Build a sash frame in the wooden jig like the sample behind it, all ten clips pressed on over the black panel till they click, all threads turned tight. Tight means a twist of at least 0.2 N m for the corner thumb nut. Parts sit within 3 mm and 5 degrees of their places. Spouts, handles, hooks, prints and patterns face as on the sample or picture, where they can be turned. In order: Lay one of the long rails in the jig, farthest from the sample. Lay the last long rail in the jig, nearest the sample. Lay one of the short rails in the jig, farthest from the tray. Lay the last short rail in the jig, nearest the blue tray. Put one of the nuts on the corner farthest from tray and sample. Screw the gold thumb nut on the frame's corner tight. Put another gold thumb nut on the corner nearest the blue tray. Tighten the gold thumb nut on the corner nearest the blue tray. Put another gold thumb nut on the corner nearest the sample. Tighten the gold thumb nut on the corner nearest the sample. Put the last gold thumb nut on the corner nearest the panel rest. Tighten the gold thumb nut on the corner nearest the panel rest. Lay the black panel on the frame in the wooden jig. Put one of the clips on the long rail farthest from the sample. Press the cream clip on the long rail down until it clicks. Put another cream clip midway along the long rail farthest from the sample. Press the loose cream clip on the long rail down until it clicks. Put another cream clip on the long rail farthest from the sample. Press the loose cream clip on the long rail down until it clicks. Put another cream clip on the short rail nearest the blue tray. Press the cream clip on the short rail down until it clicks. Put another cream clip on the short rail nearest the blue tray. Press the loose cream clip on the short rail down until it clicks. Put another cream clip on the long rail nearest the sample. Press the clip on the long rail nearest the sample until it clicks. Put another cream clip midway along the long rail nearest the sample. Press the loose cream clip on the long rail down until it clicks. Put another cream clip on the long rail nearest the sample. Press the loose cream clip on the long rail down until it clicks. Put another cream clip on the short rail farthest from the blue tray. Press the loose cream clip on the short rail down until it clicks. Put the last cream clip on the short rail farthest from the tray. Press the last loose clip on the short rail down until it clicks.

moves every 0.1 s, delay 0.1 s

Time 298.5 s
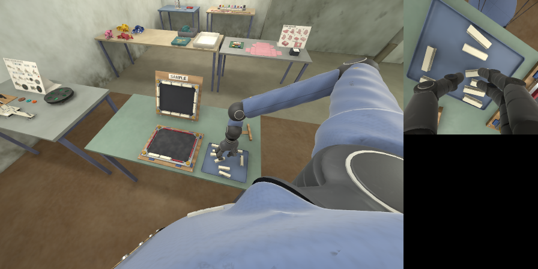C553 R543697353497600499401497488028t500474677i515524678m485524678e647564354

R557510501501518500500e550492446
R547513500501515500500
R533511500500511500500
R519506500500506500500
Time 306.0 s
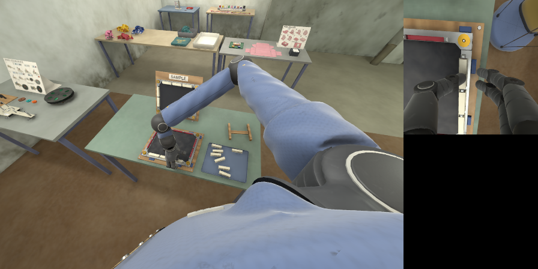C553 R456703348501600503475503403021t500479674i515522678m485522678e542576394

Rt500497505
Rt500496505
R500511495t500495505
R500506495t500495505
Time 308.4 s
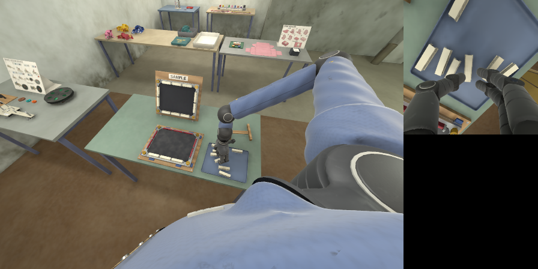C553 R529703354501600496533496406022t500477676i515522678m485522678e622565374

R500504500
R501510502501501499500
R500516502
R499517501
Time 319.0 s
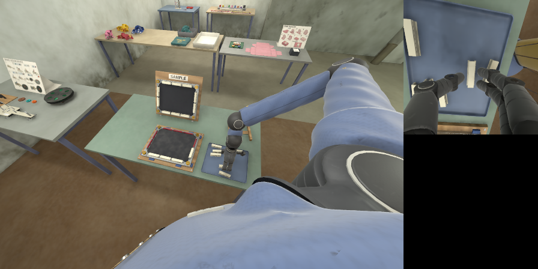C553 R539705343500600496481496402027t500475676i515524679m485524679e633567366

R499503498501500500500t500501500i500498499m500498499
R498508497t500505498i500495498m500495498
R498512497501499500500t500501499i500498499m500498499
R498513497t500504499i500496499m500496499
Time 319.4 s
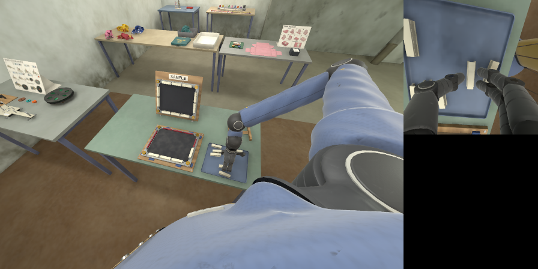C553 R539707342500600497481497402021t500477675i515521677m485521677e632569367

R499511497t500507498i500494499m500494499
R500507499t500500501i500499501m500499501
R499503499t500501502i500498501m500498501
R499501499t500498501i500501500m500501500
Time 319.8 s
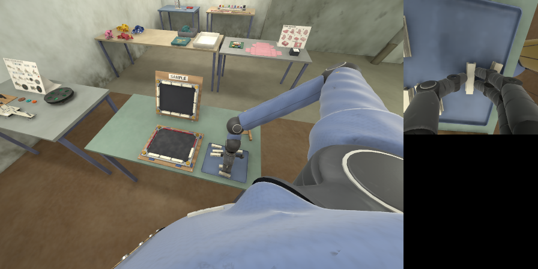C553 R539712342500600497482497402016t500480675i515518677m485518677e631572367

Rt500505499i500495499m500495499
Rt500509496i500493497m500492497
Rt500510497i500492498
Rm500493498
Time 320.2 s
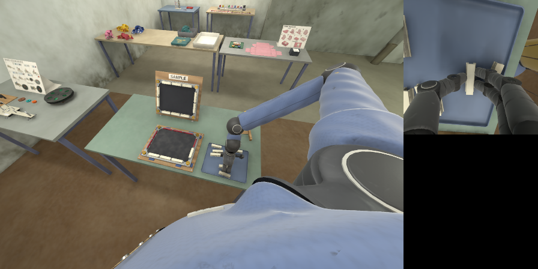C553 R539712342499600497482497402013t500481675i515516677m485516677e631572367

Rt500507498i500495499m500495499
Rt500502499i500498499m500498499
Rt500499500i500501500m500501500
Rt500497500i500502500m500502500
Rt500497500i500503500m500503500
Rt500497500
hold
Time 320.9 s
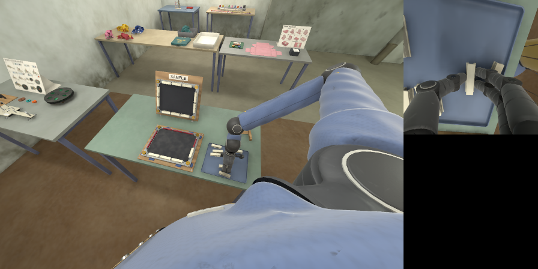C553 R539712342499600497482497402018t500479675i515519678m485519678e631572367

Rt500498500
Rt500498500
R500495498
R500490498
R499483499i500502500m500502500
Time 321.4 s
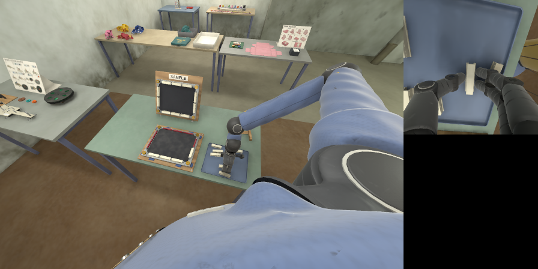C553 R539710342499600497482497402021t500477675i515520678m485520678e632571367

R499478499t500499501
R499480499i500502500m500502500
R499486498i500502500e506491498
R499493499m500501500e503494499
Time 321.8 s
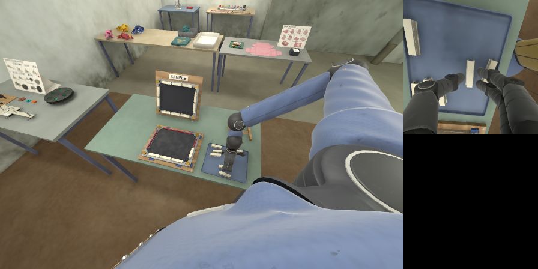C553 R539703342499600497482497402024t500476676i515522678m485522678e633567366

hold
hold
R499505498t500499500
R499511499t500503500i500498500m500498500
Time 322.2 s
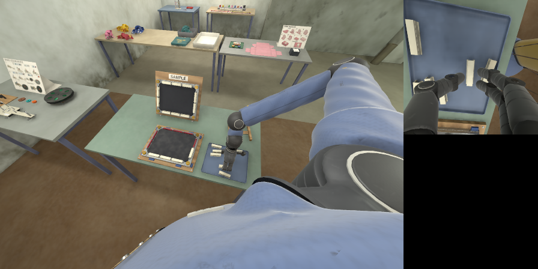C553 R539704342499600497482497402025t500475676i515523678m485523678e633567367

R499516499t500502500
R499517499t500503499
R499515498t500499500i500501500m500501500
R500510499t500503499i500498499m500498499
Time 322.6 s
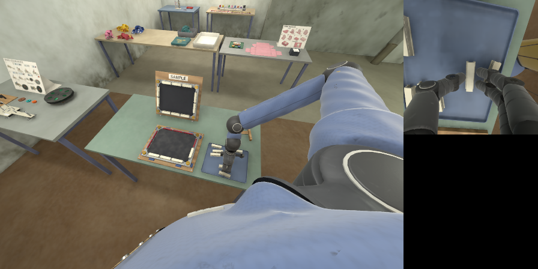C553 R538711342500600497482497402021t500478676i515522678m485521678e631571367

R500504499t500501501i500498501m500498501
R499501499t500503501i500496501m500497501
Rt500503501i500496501m500496501
Rt500504501i500494500m500495500
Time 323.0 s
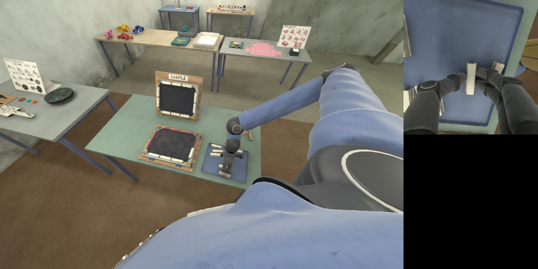C553 R539712343500600497482497402016t500480676i515519679m485519678e631572367

Rt500499500i500494499m500494499
Rt500502499i500497499m500497499
R499501497t500507497i500495497m500495497
R499496498t500512496i500493497m500492497
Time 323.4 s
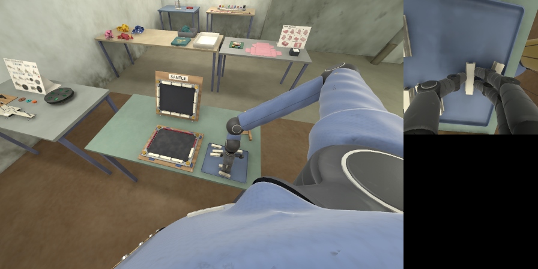C553 R539712342500600498482498402014t500480676i515516678m485516678e631572367

R498490498499499500500t500512496i500492497
R493479503499495500500m500492497e502487502
R486471510500490500500e494483507
R475469520500481500500e482480515
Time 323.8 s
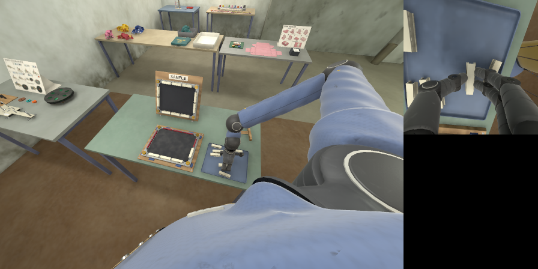C553 R536705344499600497489497401012t500482676i515516678m485516678e629568369

R465472528500472500500e471481521
R457480535500467500500e460484525
R454488537500464500500
R454494538500463500500
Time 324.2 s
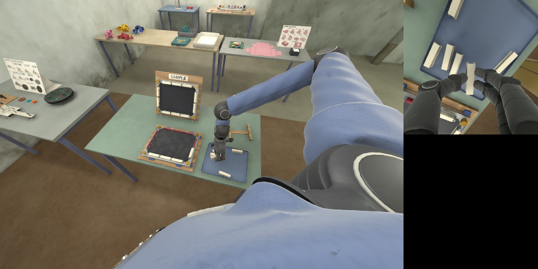C553 R520696359500600496535496406012t500482676i515516678m485516678e613561380

R455497538501463500500
R455499538501463500500e454494519
R454500538501463500500e452492518
R455503536501464500500e454495515
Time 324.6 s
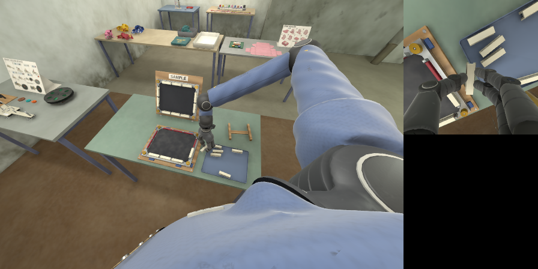C553 R501697376502600497579496438012t500482676i515516678m485516678e593558388

R459506532501467500500e459497512
R469505525501475501500
R481504516501484501500
R492500507501492501500
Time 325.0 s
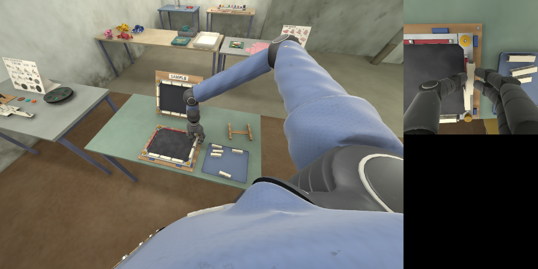C553 R488699387503600498596496472012t500482676i515516678m485516678e579557392

hold
hold
R499499498
hold
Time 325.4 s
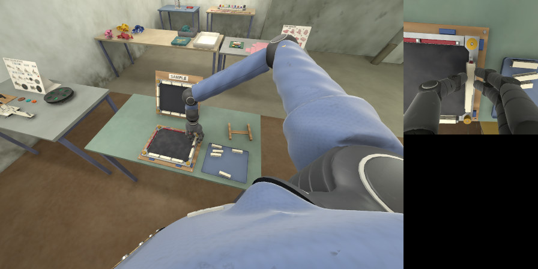C553 R487699388502600498597497474012t500482676i515516678m485516678e578557392

R499502498
R500506498500501499500
R500510498
R499512499
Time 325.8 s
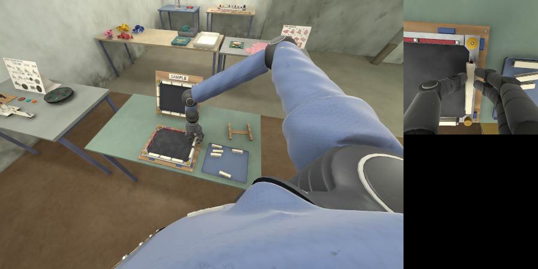C553 R487702388503600498596496473012t500482676i515516678m485516678e577559393

R500511499
R500507498t500508497i500494498m500494498
Rt500503499i500498499m500498500
Rt500499500i500501500m500501501
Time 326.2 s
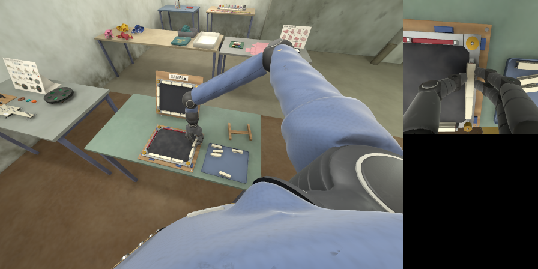C553 R487705388503600498596496473013t500482676i515517678m485516677e576561393

Rt500498500i500502500m500502501
Rt500496500i500503500m500503500
Rm500503500
hold
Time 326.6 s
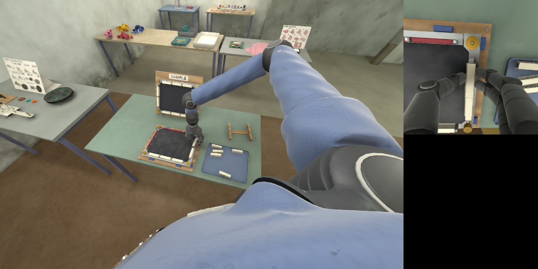C553 R487706388503600498596496473018t500479676i515520678m485520678e576561393

hold
Rt500498501
Rt500498501
R499497499
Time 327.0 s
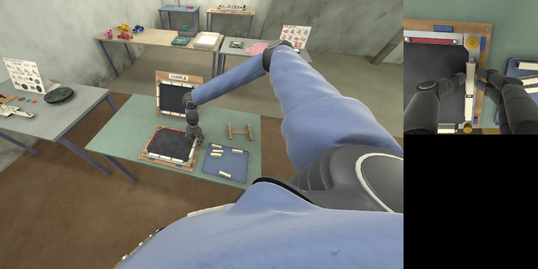C553 R487706388503600498596496473020t500478676i515520678m485521678e576561393

R500491499t500498501
R502486498t500499500i500501500m500501500
R508487494501499501500
R514492491501499502500
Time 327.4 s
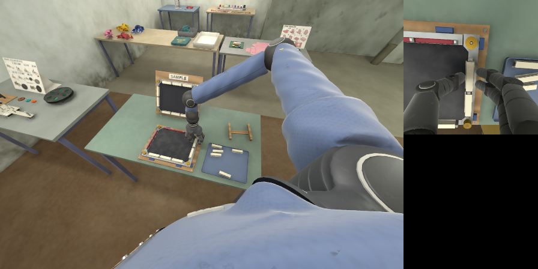C553 R489702387503600499596497474022t500476676i515521678m485521678e579559392

R513502492501500502500
R508511495e509505498
R502514497500500501500
R501516498t500500501
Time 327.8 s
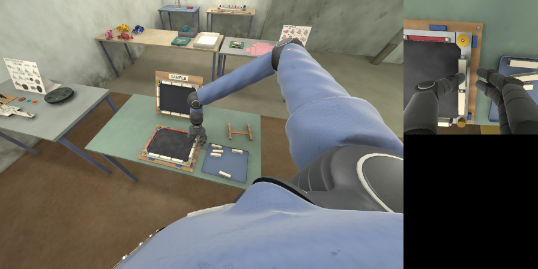C553 R491703386499600500597501474021t500478675i515521678m485522678e584560391

R503516497
R504515497t500497504
R505515497t500495505
hold
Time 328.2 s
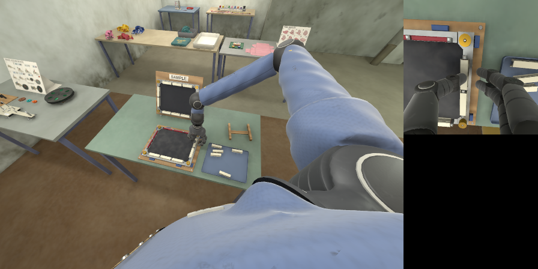C553 R491704387497600501596503474019t500480674i515521678m485522678e586560391

Rt500494506
R504511497t500493506
R505506497
R505496497499501496500t500493505
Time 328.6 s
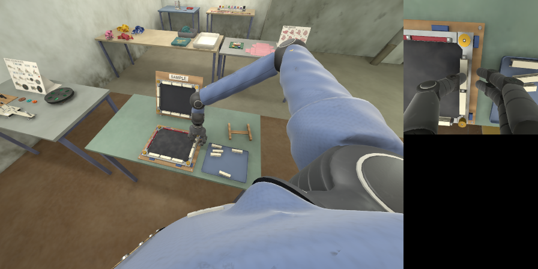C553 R492703386497600500597503474021t500478677i515521678m485522678e587560391

R506487496499503496500t500492503i500502500m500502500
R514482494499509497500
R525482491500517498500t500501498
R540489488500526498500t500504497e539496488
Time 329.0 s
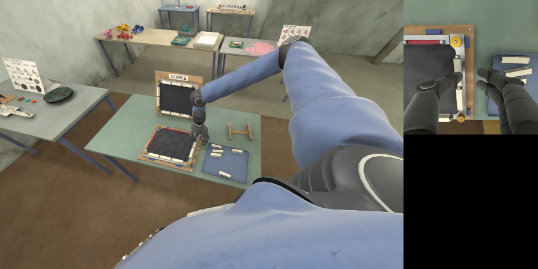C553 R499697383500600500592500461029t500471680i515523678m485523678e593557388

R550496485499531498500e548501483
R555499485499534499500t500502498e554502478
R555500486499535499500
R554500486499536499500
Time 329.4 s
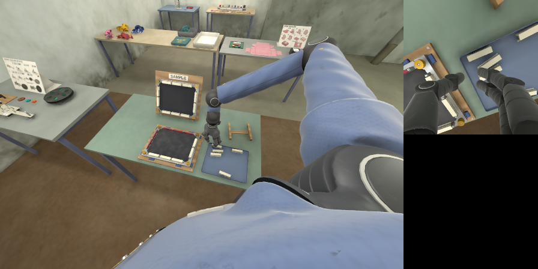C553 R521695378501600499563499422026t500475677i515523678m485523678e614556379

R554500485499536499500
R554501485499535499500e556501464
R554504485499534499500e552501462
R552509485499533500500e548503460
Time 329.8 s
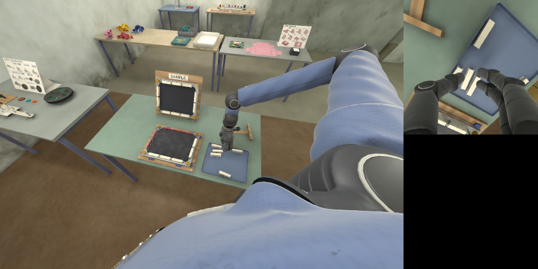C553 R544697372500600497515497401026t500475676i515523678m485523678e637558364

R548514487499530500500
R536512491499523500500
R522508494500515499500
R509503496500507499500
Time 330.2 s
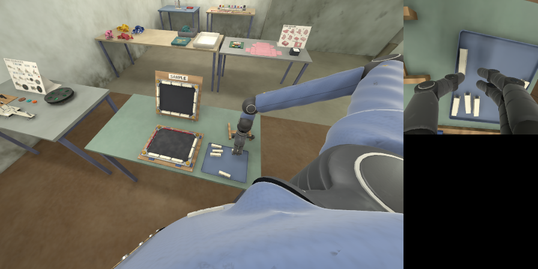C553 R559702368499600496480496402026t500475676i515523678m485524678e650559352

R501500498
hold
hold
R504502501497499501500
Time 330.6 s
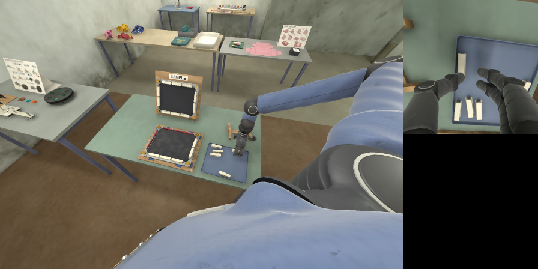C553 R560702367500600496479496402026t500475676i515523678m485524678e651559351

R509505504495499501500
R511508505494500502500
R509510504494500502500
R505509502496500501500
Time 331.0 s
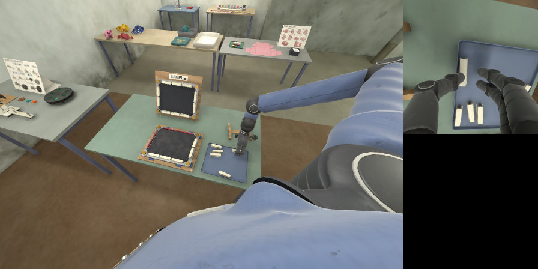C553 R564706369497599488480487403026t500475676i515523678m485524678e651560350

R501506499
R498502496
R496499494
R495498492
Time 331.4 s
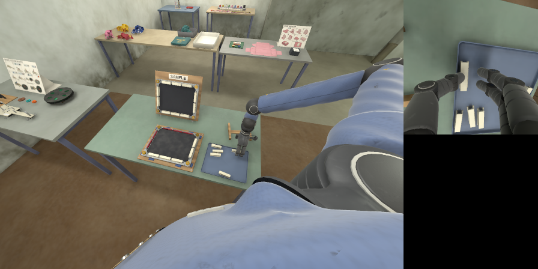C553 R564708368497599486480486403026t500475676i515523678m485524678e651561350

R495499490
R495499490
R494499491
R494499491e496500503
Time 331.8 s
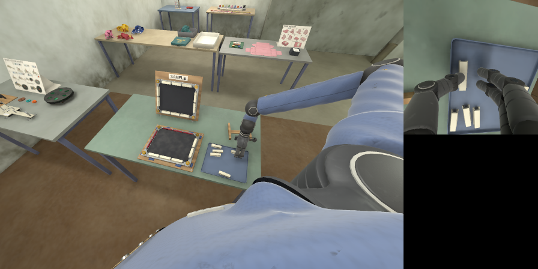C553 R562708365497599487480486403026t500475676i515523678m485524678e650562351

R495498491e498498502
R497493496501500500500
R499489502503500499500
R499489508506500499500
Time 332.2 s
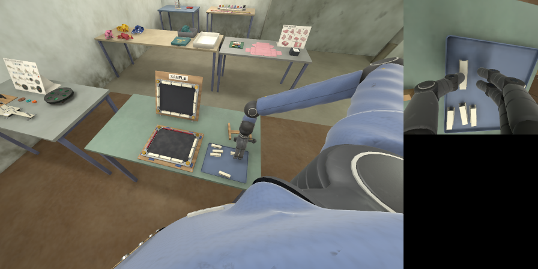C553 R561706364497599489480488403026t500475676i515523678m485524678e650561351

R499493510508500498500
R499496507506500498500
R499497502503500499500
hold
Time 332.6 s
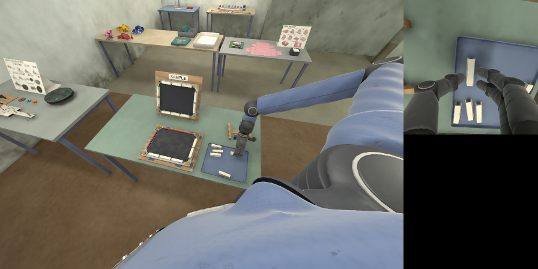C553 R560705367499600496479496402026t500475676i515523678m485524678e650560351

hold
R499503498
R499508498
R499513498
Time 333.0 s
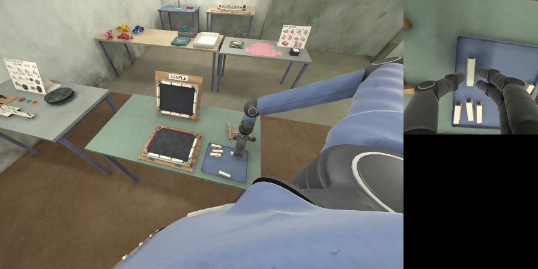C553 R560707367499600497479496402026t500475676i515523678m485524678e650561352

R499514499
R500511499
R500507498t500504500i500495500m500496500
R500503498i500494500m500495500
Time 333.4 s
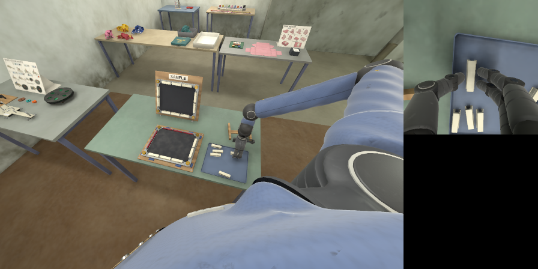C553 R560712367500600496479496402024t500476676i515522678m485523678e648563353

Rt500504500i500494500m500495500
R499500499t500504501i500494500m500495500
R499500499t500504501i500494500m500495500
Rt500499500i500499499m500498500
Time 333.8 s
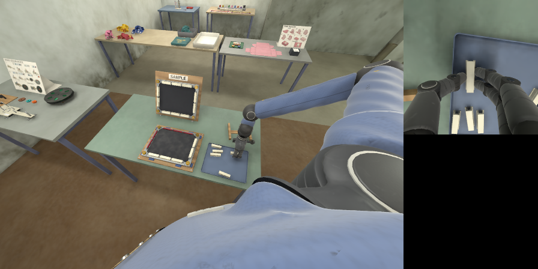C553 R560712368500600497479497402014t500480677i515516679m485518679e648563353

Rt500504498i500496498m500497498
Rt500509496i500493497m500494497
Rt500512495i500490496m500492496
Rm500492497
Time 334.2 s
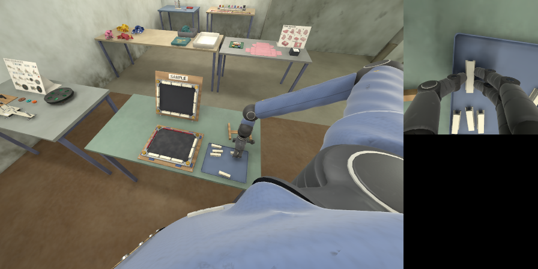C553 R560712367499600497479497402012t500481676i515515678m485516678e648563353

R499495498t500511496
R498489498
R493479502
R485472506e497489505
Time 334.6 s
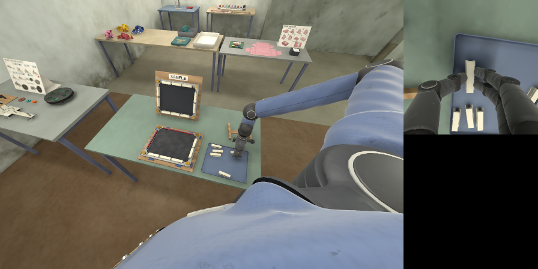C553 R559708368499600497479497402012t500481676i515515678m485516677e649562352

R471470512500501501500e485489515
R458473518e472492526
R448480523500501500500e460495535
R446488524
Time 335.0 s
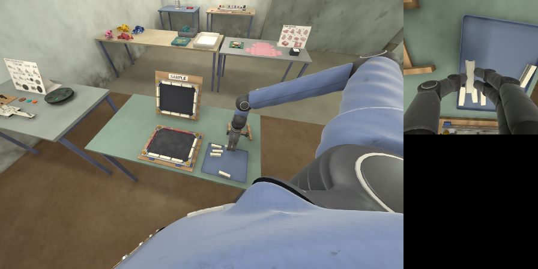C553 R543698376498600497478497402012t500481676i515515678m485516677e638558363

R444494526500502500500
R442496525
R442497526501502500500e448502531
R442498525e448502528
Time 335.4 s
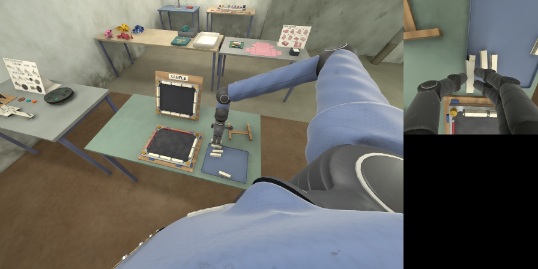C553 R520696387499600497476497403012t500481676i515515678m485516677e616559378

R442498525501501501500e447504524
R442498525500502501500e448504521
R443499526e449505518
R444500525501501501500e447505516
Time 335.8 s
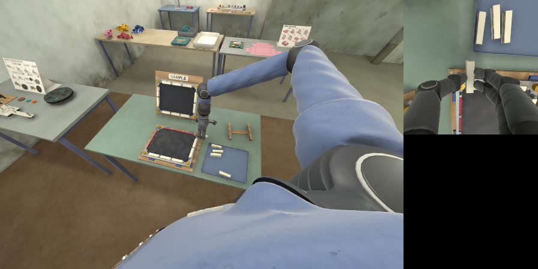C553 R496697399498600497473496404012t500481676i515515678m485516677e593560388

R446503524501501501500
R452506522501502500500
R465505515
R478503509
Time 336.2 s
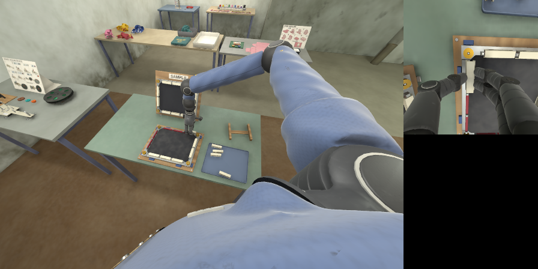C553 R477699408498600497472496404012t500481676i515515678m485516677e573563393

R489500504
hold
R500499498501500501500
R500499498
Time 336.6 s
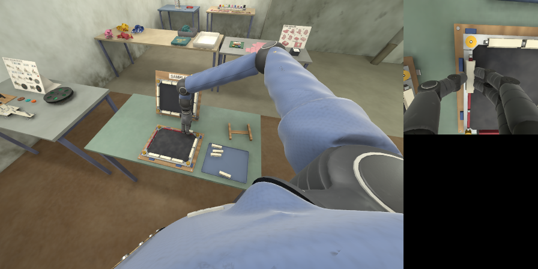C553 R474699410498600497472497404012t500481676i515515678m485516677e571563393

hold
hold
hold
R500498499
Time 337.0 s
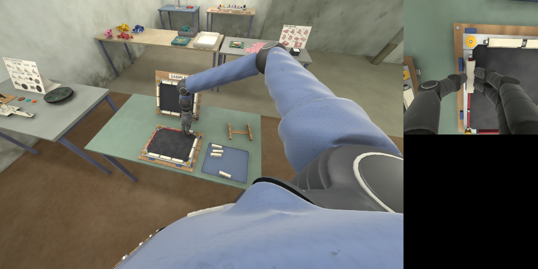C553 R474699410497600498472497404012t500481676i515515678m485516677e571563393

hold
hold
R500499499
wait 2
R500502499500500499500
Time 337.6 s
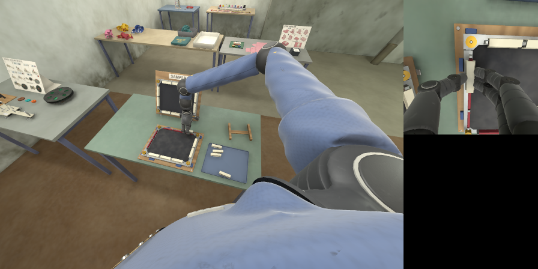C553 R474699410497600498472497404012t500481676i515515678m485516677e571563393

R500506498
R499510498501500499500
R499512498501500499500
R499511498
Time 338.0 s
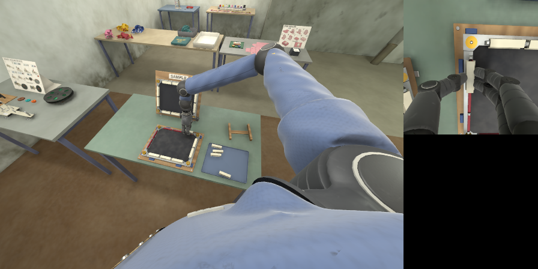C553 R474703410499600498472498404012t500481676i515515678m485516677e569566393

R499508499t500508497i500493497m500494498
Rt500503499i500498499m500498499
R500499499t500499500i500501500m500501500
Rt500498500i500502500m500502500
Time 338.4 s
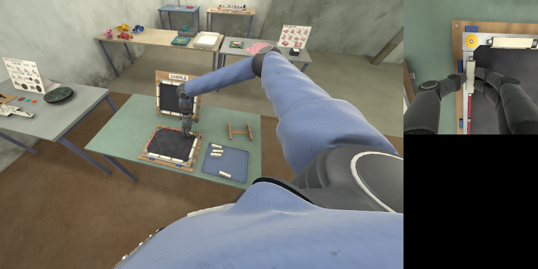C553 R474706410499600498471498404013t500481676i515516678m485517677e569567393

R500497499t500497500i500503500m500503500
R499491498
R499486496e500491501
R497487489501499499500i500503500m500501500e498492501
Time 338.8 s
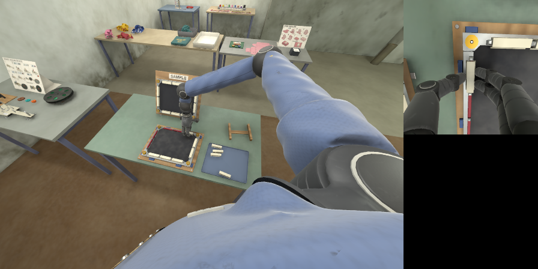C553 R474704410499600498471498404019t500478676i515519678m485520678e569565393

R495492483502498499500i500503500m500501500e495496501
R496502485501498499500e496504500
R498509491m500501500
R500514496500499499500
